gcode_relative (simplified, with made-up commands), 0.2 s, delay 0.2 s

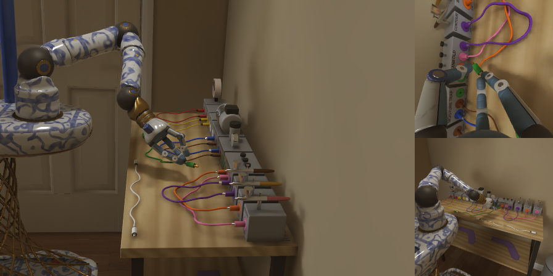R 529 -206 68, 63 -48 -61, -48 37 -80, 17, tips 0 -32 146, -2 3 149, -14 2 148. Base. Camera 421 -1585 660, 13 93 -35, 99 -11 6

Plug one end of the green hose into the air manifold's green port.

G91 G1 X11.8 Y4.3 Z-3.3 A0.5 B0.2 C7.7 S15.9
